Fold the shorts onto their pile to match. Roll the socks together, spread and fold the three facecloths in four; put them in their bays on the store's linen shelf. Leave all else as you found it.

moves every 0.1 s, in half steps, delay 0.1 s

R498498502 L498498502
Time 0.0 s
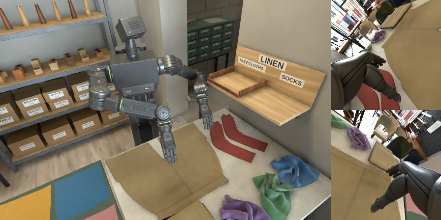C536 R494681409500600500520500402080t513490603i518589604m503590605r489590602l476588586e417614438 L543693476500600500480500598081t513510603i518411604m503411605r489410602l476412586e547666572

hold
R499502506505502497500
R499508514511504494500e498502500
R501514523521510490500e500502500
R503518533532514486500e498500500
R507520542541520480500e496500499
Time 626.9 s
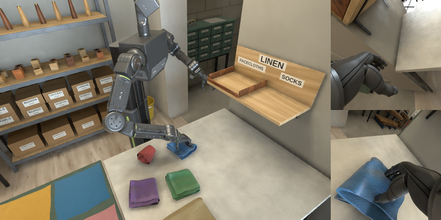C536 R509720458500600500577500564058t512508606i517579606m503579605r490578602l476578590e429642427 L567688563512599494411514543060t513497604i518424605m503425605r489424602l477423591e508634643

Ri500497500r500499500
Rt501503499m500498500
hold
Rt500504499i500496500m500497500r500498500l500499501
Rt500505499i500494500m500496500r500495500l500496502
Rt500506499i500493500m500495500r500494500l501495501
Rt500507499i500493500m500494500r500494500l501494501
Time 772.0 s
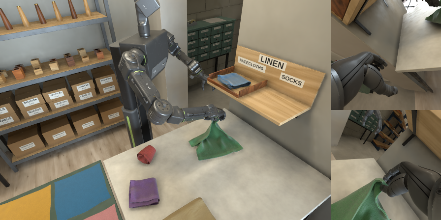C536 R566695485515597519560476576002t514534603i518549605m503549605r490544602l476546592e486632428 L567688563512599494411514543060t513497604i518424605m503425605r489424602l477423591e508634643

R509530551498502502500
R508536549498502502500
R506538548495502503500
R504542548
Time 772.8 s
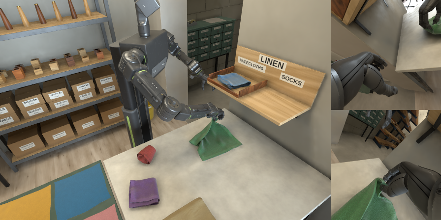C536 R569707501512598515562480576002t514534603i518549605m503549605r490544602l476546592e495637440 L567688563512599494411514543060t513497604i518424605m503425605r489424602l477423591e508634643

R498534526498502502500e514518532
R499520516
hold
hold
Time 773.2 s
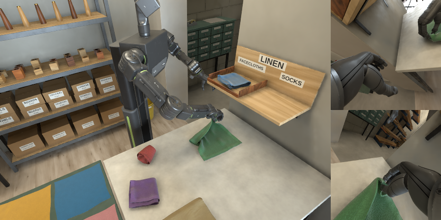C536 R569713505511598514562482576002t514534603i518549605m503549605r490544602l476546592e497639444 L567688563512599494411514543060t513497604i518424605m503425605r489424602l477423591e508634643

hold
hold
hold
R497502503498500500500
R498508510498500502500
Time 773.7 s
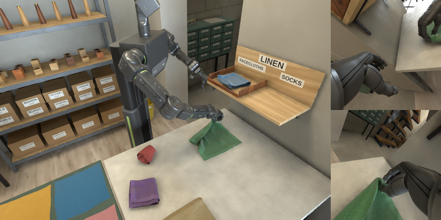C536 R569713505511598514563482576002t514534603i518549605m503549605r490544602l476546592e497639444 L567688563512599494411514543060t513497604i518424605m503425605r489424602l477423591e508634643

R499514516
R499516522497500503500
R498518526495500503500
R498518526
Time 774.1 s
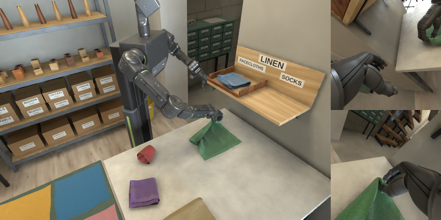C536 R569716508510599512563484576002t514534603i518549605m503549605r490544602l476546592e499640447 L567688563512599494411514543060t513497604i518424605m503425605r489424602l477423591e508634643

R497516522496500501500
R499514516
R498508510
hold
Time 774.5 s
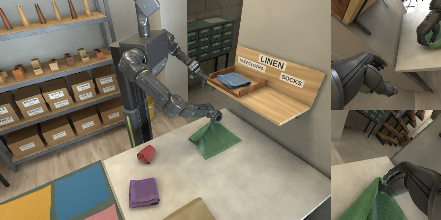C536 R569719511509599511563486577002t514534603i518549605m503549605r490544602l476546592e500641451 L567688563512599494411514543060t513497604i518424605m503425605r489424602l477423591e508634643

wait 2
R500498502
R499496504
R501496504t500504499i500497499m500499500r500502500l500502500
R501496506t499497501i500501500m500502500r500506500l500506500
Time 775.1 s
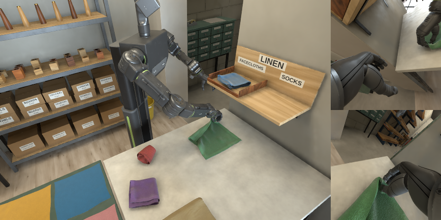C536 R570719512509599510563486576002t514534603i518549605m503549605r490544602l476546592e500641451 L567688563512599494411514543060t513497604i518424605m503425605r489424602l477423591e508634643

R501496506t499488501i500509500m500509500r500512500l500510500
R501496506t499493501i500503500m500503500r500507500l500506500
R501496504t500490501i500507501m500506501r500508500l500507500
R499496504500502502500t500492500i500507500m500506500r500507500l500508500
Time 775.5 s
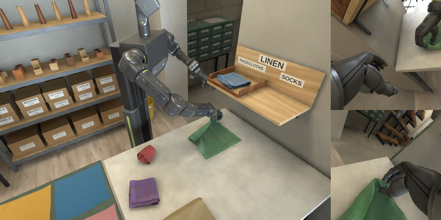C536 R570719513509599510563486577016t513526604i518554605m503555605r490554602l476554592e501641452 L567688563512599494411514543060t513497604i518424605m503425605r489424602l477423591e508634643

Ri500506500
Rr500504500
R498498500500500500500
hold
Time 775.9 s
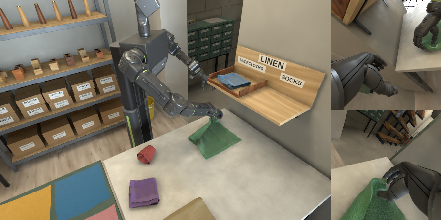C536 R570718514508599510564487576029t513518604i518560605m503560605r490561602l476562592e501641452 L567688563512599494411514543060t513497604i518424605m503425605r489424602l477423591e508634643

hold
hold
hold
hold
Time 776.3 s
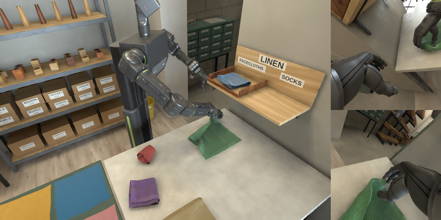C536 R570718513508599510563487576030t513518604i518560605m503561605r490561602l476562592e501641452 L567688563512599494411514543060t513497604i518424605m503425605r489424602l477423591e508634643

hold
R495482503503500497500t500498500i500503500m500502500r500502500l501503500
R495464505505500495500t500497500i500504500m500503500r500503500l501504500
R495446505510498492500t500494500i500506500m500506500r500505500l500506500
R493438503510498490500r500504500
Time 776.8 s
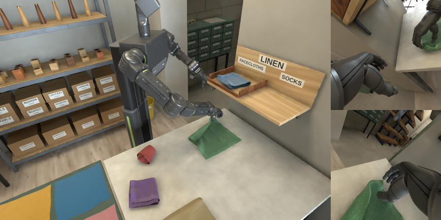C536 R570715514510599512563485576034t512516604i518563605m503563605r490563602l477565592e501640451 L567688563512599494411514543060t513497604i518424605m503425605r489424602l477423591e508634643

R493442494508500492500
R491452484505502495500
R485462468502504498500
R480466453502504500500
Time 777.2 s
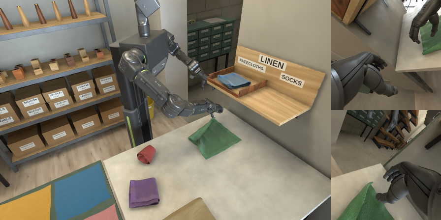C536 R569706512514598516563479575042t512512604i518567605m503567605r490567602l477569592e498637443 L567688563512599494411514543060t513497604i518424605m503425605r489424602l477423591e508634643

R475470437500504500500e471474445
R471472426500504500500e466470439
R467476417500504500500e460468438
R464480410502506500500e454468439
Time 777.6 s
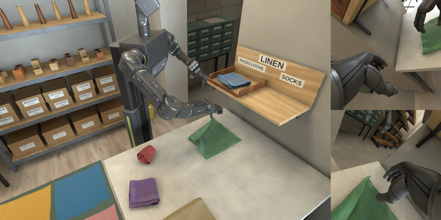C536 R566702502514598516565479573042t512512604i518567605m503567605r490567602l477569592e493633434 L567688563512599494411514543060t513497604i518424605m503425605r489424602l477423591e508634643

R465484408
R464488410500504500500
R465492415500504500500
R469494419498504502500
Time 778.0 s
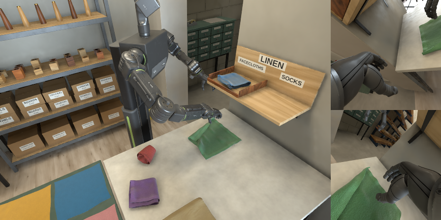C536 R560700487515598516567478571042t512512604i518567605m503567605r490567602l477569592e485629425 L567688563512599494411514543060t513497604i518424605m503425605r489424602l477423591e508634643

R470498424498504502500
R471500428498504502500
R471500428500506502500
R470500430499506504500
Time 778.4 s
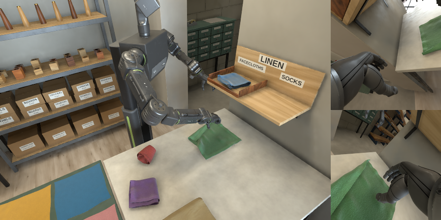C536 R556699475515598514568480570042t512512604i518567605m503567605r490567602l477569592e477627420 L567688563512599494411514543060t513497604i518424605m503425605r489424602l477423591e508634643

R469500428
R471502428497504503500
R471504428498504502500e459492483
R471506428498506502500
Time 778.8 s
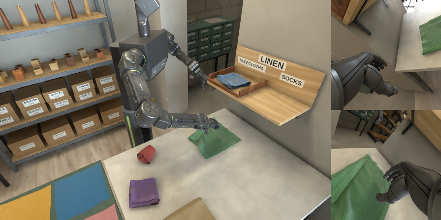C536 R552700465513598513570481569042t512512604i518567605m503567605r490567602l477569592e471627418 L567688563512599494411514543060t513497604i518424605m503425605r489424602l477423591e508634643

R469508428498506502500
R469510428497506503500
R471510428
R470512430497504503500
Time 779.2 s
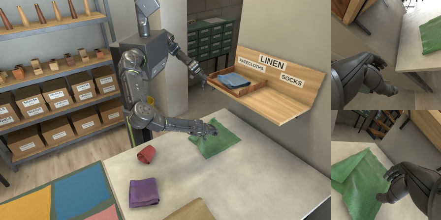C536 R547701452512599512573483566042t512512604i518567605m503567605r490567602l477569592e463626415 L567688563512599494411514543060t513497604i518424605m503425605r489424602l477423591e508634643

R471514428498504502500
R470518430498504502500
R472516439498504502500
R479512455498504502500
